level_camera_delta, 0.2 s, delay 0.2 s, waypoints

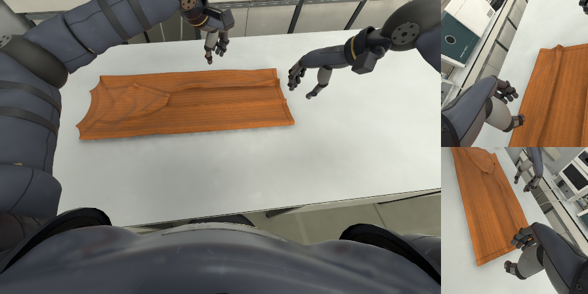R 233 348 370, 0 100 0, -73 0 68, 36, tips 15 21 124, 21 72 125, 4 72 125, -12 72 122, -28 75 109. L -17 333 505, -8 99 6, -60 0 -80, 36, tips 15 -21 124, 21 -72 125, 4 -72 125, -13 -73 122, -28 -75 110. Base. Head 3 62. Camera 445, 0 88 47, 100 0 0

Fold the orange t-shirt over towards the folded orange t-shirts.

R479500510500497500501t500500500i500500500m500500500r500500500l500500500 L487500500500499500501t500501500i500499500m500500500r500500500l500500500 B500500485 E501499
